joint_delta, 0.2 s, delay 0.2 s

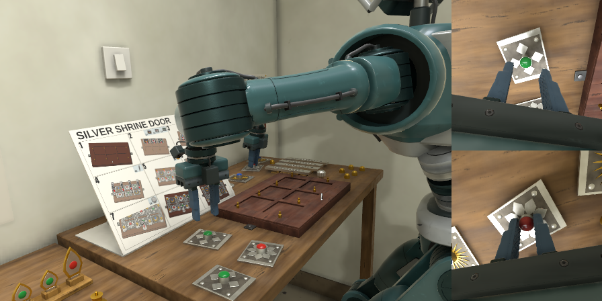R joints 81 32 -98 58 -95 67 -151, 627 -265 24, 18 0 -98, -2 -100 0, 20. L joints 80 69 -92 116 -97 81 -152, 390 304 68, 0 -1 -100, -33 -94 1, 38. Torso joints 349. Base. Camera -88 834 359, 60 -77 -21, -80 -60 -5

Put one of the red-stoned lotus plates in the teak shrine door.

R571539494630501560604480 L503501502501503504500500 T497 B500500500
